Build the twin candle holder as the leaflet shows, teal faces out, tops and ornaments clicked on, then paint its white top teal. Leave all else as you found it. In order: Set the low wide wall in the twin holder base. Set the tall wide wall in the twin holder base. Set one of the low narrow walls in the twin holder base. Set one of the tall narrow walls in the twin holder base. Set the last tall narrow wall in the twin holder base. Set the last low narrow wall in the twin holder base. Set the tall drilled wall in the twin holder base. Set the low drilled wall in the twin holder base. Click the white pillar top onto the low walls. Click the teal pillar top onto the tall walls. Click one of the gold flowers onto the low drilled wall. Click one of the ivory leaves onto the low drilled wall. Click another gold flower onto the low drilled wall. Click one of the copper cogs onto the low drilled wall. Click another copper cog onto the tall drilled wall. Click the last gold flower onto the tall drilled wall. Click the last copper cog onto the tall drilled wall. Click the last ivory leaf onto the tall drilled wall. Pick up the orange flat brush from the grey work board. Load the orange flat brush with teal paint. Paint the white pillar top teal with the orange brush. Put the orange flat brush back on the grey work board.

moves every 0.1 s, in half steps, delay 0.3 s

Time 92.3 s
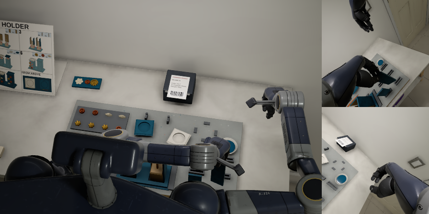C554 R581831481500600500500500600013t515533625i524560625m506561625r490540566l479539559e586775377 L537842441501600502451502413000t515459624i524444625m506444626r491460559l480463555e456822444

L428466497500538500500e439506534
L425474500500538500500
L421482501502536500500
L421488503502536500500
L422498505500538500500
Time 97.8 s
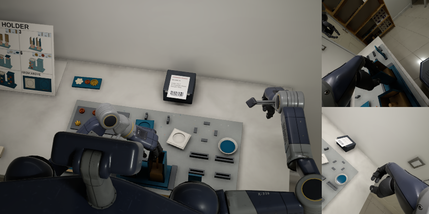C554 R581831481500600500500500600013t515533625i524560625m506561625r490540566l479539559e586775377 L481867461506600503402506516014t514467625i524438625m506439626r491460561l479462557e396855432

Ll500500501
Ll500500501
L500492498l500500501
L500478498e497486519
L498470498
L496470499
L498478498
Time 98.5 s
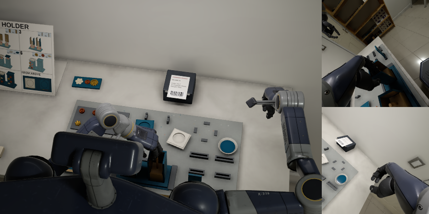C554 R581831481500600500500500600013t515533625i524560625m506561625r490540566l479539559e586775377 L481867461506600503402506516013t514468625i524439625m506439625r490459566l478462559e396855432

hold
hold
hold
hold
L503494495500492500500t501504500i500496500m500497500
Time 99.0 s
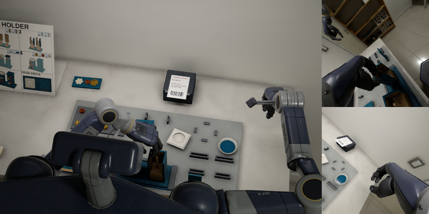C554 R581831481500600500500500600013t515533625i524560625m506561625r490540566l479539559e586775377 L481861461506600503402506516013t514468625i524439625m506439625r490459566l478461559e396852436

L511488492500482500500m500496500
L520486488500472500500i500496500
L528488487498466500500
L532490484498464500500
L532494484498462500500
L534498483500462500500
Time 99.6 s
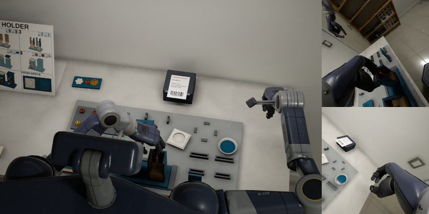C554 R581831481500600500500500600013t515533625i524560625m506561625r490540566l479539559e586775377 L484859460506600503400506504021t515471625i524435625m506435625r490459566l478461559e397852436

L534498483500462500500
L534498483498462500500
L534502483498462500500
L534504483498462500500
L534502483500462500500
